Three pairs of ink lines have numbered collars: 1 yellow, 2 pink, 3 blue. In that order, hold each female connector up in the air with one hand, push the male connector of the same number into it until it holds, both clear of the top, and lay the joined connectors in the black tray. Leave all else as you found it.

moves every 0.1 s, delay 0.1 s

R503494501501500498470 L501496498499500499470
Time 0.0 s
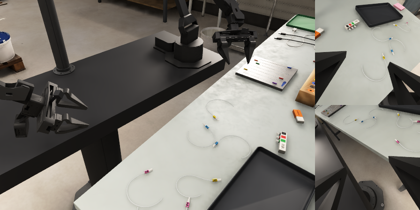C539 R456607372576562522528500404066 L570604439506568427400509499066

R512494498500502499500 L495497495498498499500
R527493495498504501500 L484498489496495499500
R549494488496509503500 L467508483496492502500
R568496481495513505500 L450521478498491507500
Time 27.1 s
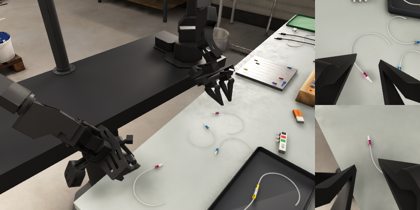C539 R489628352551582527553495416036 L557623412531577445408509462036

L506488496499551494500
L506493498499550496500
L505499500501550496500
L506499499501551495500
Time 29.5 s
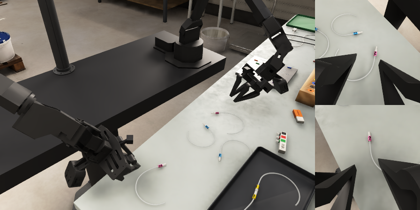C539 R490628352551582527553495416036 L564624416445583491504513599036

hold
hold
hold
hold
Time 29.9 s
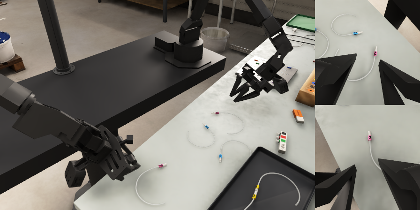C539 R490628352551582527553495416036 L564624416445583491504513599036

hold
hold
hold
hold
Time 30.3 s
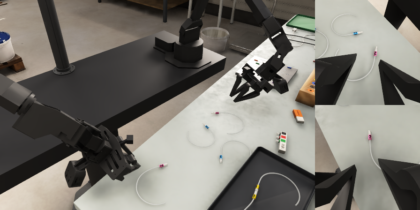C539 R490628352551582527553495416036 L564624416445583491504513599036

hold
hold
hold
hold
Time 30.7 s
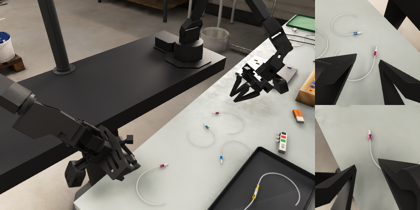C539 R490628352551582527553495416036 L564624416445583491504513599036

hold
hold
hold
hold
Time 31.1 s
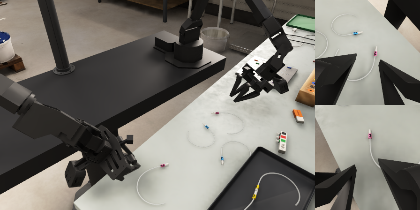C539 R490628352551581527553495416036 L564624416445583491504513599036

hold
hold
hold
hold
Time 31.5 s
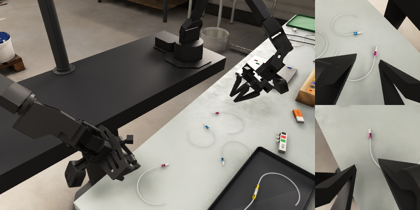C539 R490628352551581527553495416036 L564624416445583491504513599036

hold
hold
hold
hold
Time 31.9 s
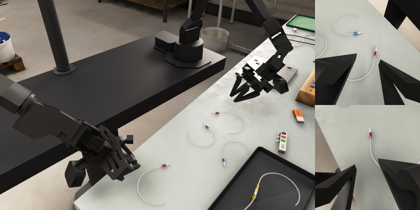C539 R490628352551581527553495416036 L564624416445583491504513599036

hold
hold
hold
hold
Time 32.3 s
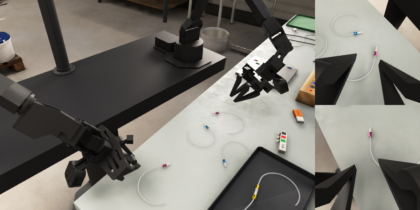C539 R490628352551581527553495416036 L564624416445583491504513599036

hold
hold
hold
hold
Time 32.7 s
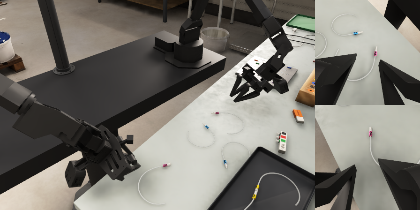C539 R490628352551581527553495416036 L564624416445583491504513599036

R517491504500507498500 L501502502502499497500
R529489509500513497500 L501509507505498495500
R536487513500518496500 L502512510507498492500
R534486515499516494500 L502510510507499492500
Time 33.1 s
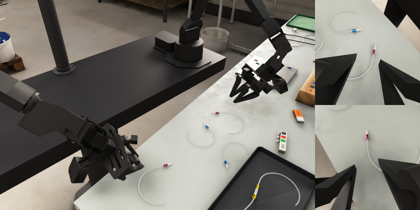C539 R494627353553582523544496410036 L565626417447585494503510599036

R525488510498511494500 L501505506
R517489504
L501498500500500498500
hold
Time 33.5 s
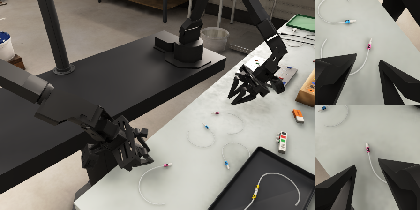C539 R500626356558580515533494406036 L565629419452588498503504600036

R507491500
hold
hold
hold
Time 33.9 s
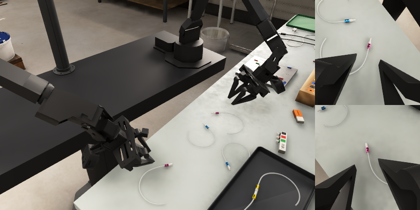C539 R500626356558580515533494406036 L565629419452588499503503600036

hold
hold
hold
hold
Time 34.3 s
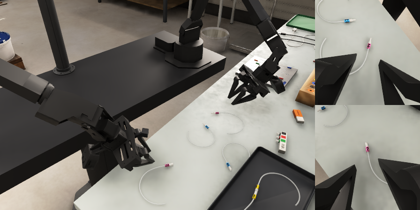C539 R500626356558580515533494406036 L565629419452588499503503600036

hold
hold
hold
hold
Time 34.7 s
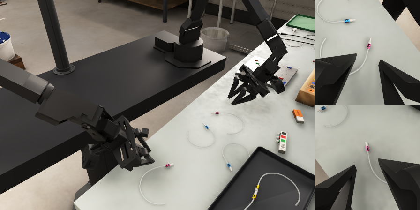C539 R500626356558580515533494406036 L565629419452588499503503600036

hold
hold
hold
R514496504500501497489 L493502497499500500489
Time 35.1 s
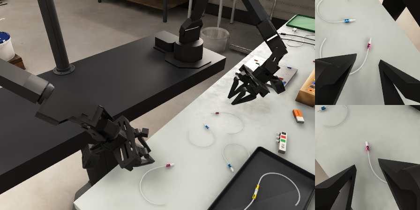C539 R500626356558580515533494406036 L565629419452588499503503600036

R523502507501501497500 L485510495499501501500
R532509509501502496500 L477518494500502501500
R536512508501503496500 L473523494500503501500
R532512506 L476521496500503501500
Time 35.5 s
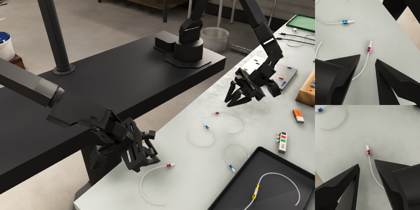C539 R506631358559580514531495405025 L560634418451587500505503600025

R526509504501503497500 L483518497500502501500
R519505503 L490513498
R514502503 L495509498
R508501502500500498500 L497506500500500500500
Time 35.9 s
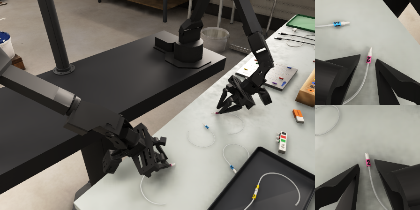C539 R511636359559579513528495404025 L556640418451587501506502600025

R503502502500500499500 L497504501
R500502502500500500500 L497503502501500501500
R500501501500500500494 L497503502501501501494
R499502501 L497503503
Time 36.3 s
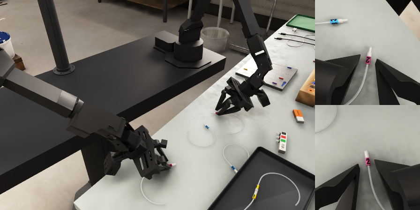C539 R511638359559580513528495404025 L555641418451587502506501600025

R500501502 L497502502501501501500
R502495503500500499500 L499498499499500500500
R505489503500500497500 L500495496498500500500
R506487503 L501494496
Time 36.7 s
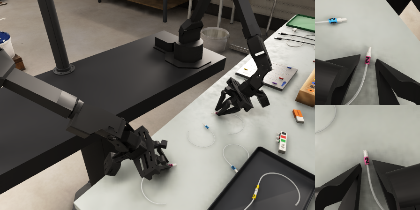C539 R511638358559580513528495404019 L555641419450587503506501600020

hold
R506487503500499497481 L501494495498501499481
hold
hold
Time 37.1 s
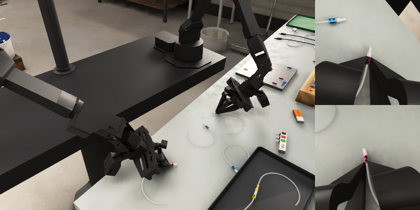C539 R512637359560579513528495404000 L555641419450587503506501600005

hold
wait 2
R504483501500500497500
R505473502501499495500
R506463503501500491500
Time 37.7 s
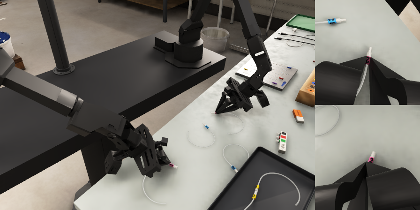C539 R512637359560579513528495404000 L555641419450587503507501600005

R507453503501503485536
R509446501501510477500
R508445500499516471500
R505447500497522468500 L502494495498500499500
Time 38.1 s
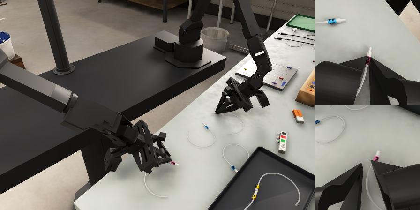C539 R513631359567573512525493404030 L555641419450587503507501600005

R503448499496525468500
R502448498496527473500
R501450497497528481500
R498466496498526494500
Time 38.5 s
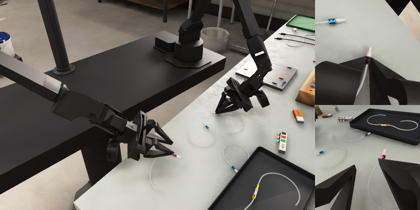C539 R514619359587547487494483402036 L555641419450587503507501600005

R495483498502524505500
R496498498508521514500
R496511498513518519500
R498521499517513522500
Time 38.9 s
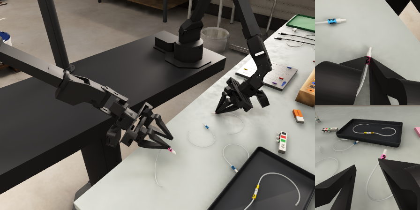C539 R511617358577554466473479406036 L555641419450587503507501600005

R500523501520509521500
R502521502520505517500
R504517503518503512500
R505511504513502506500
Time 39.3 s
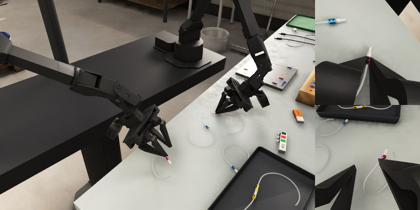C539 R510627358558576472470488405036 L555641419450587503507501600005

R505505504509501502500
R506498504
hold
R507491501501500497500
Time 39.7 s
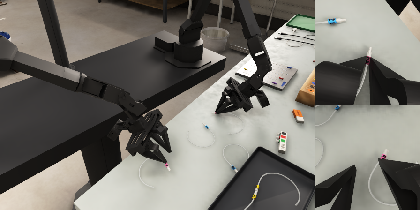C539 R509631359553582479470495405036 L555641419450587503507501600005

hold
R506491500
R506491500
R506489500
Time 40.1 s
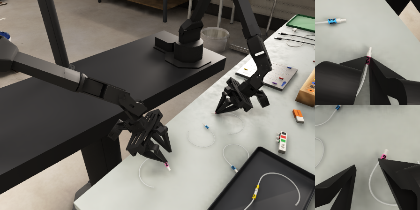C539 R510631360554582479470495405036 L555641419450587503507501600005

R506480501500500496500
R507470502500501495500
R507461502500505494500
R507453502500510494500
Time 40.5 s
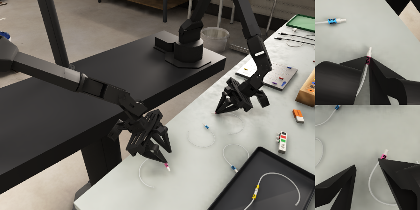C539 R509631359553582477468494405036 L555641419450587503507501600005

R504455501501522495500
R499465500502532497500
R495479499502542497500
R492494498501546498500
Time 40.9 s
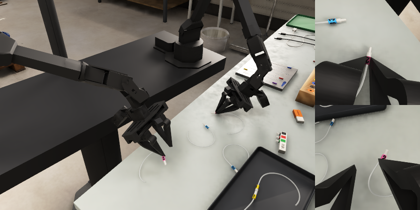C539 R508623359545582463440497420036 L555641419450587503507501600005

R492502498500542498500
R494500498498533497500
R499496499498520497500
R502493500499510497500
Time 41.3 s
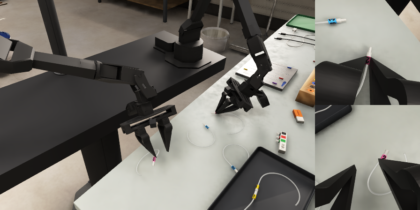C539 R504626358526581448413497451036 L555641419450587503507501600005

hold
hold
R503490500502508496500
R502491499505515494500
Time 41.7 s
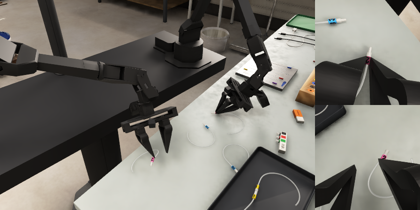C539 R504626358525581447411497455036 L555641419450587503507501600005

R500491497510526491500
R500491494513535489500
R500490491515541487500
R499489489516544487500
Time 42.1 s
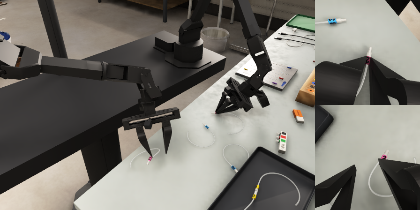C539 R503626358516584449402508482036 L555641419450587503507501600005

R499490491516545488500
R499489492516546488500
R499490493515547489500
R499489493515547490500
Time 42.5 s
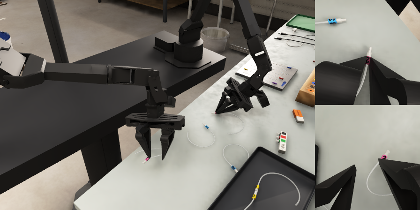C539 R502625354502592460411520542036 L555641419450587503507501600005

R499489493515546491500
R499489493515546492500
R500489493515547493500
R500489494515547494500
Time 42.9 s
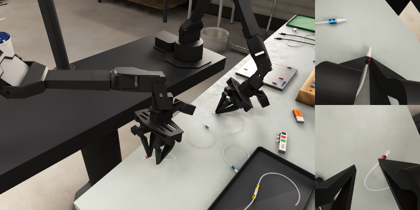C539 R500625352492597477448516584036 L555641419450587503507501600005

R500489495514545495500
R501490495513542497500
R502490496511534498500
R502491497508526498500
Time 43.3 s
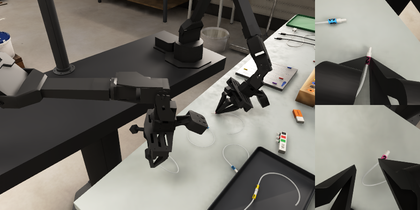C539 R499624351488599494490505599036 L555641419450587503507501600005

R503491499505515498500
R503491501
hold
R503491501501501498500
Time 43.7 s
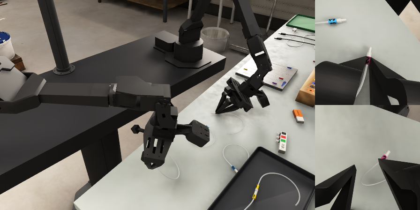C539 R499624350487599501508500600036 L555641419450587503507501600005

hold
hold
hold
hold
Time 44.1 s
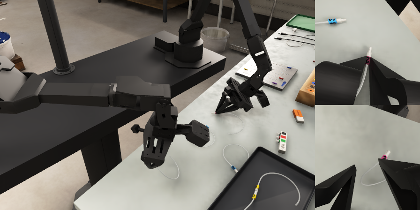C539 R499624350487599502508500600036 L555641419450587503507501600005

R503494501500504498494
R503497503500508498500
R503500505501513498500
R504503507501517498500
